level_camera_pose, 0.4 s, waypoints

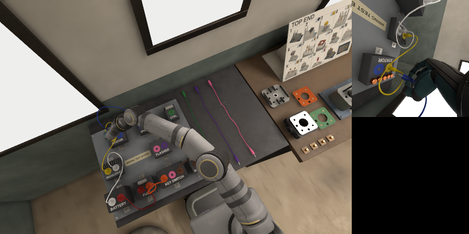R -340 765 241, -55 70 46, -57 9 -82, 1, tips 15 29 90, 17 48 91, 5 37 53. Base. Camera 901, -6 93 36, 100 6 0
R415691310445570546443509418001t500500500i500500500m500500500 B500500500

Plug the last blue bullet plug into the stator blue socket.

R414694311443567548444510418000t501504499i499496498
